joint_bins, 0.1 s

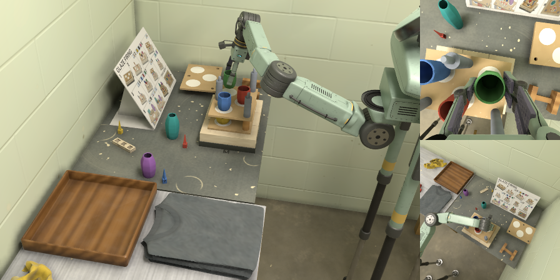R joints -5 112 89 76 83 94 -81, 758 -326 203, 24 4 -97, 17 -99 0, 53. Torso joints 619. Base. Camera 550 1412 1158, 13 -80 -59, -98 -18 3

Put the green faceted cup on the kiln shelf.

128 126 129 130 129 126 127 91 128 128 128 128
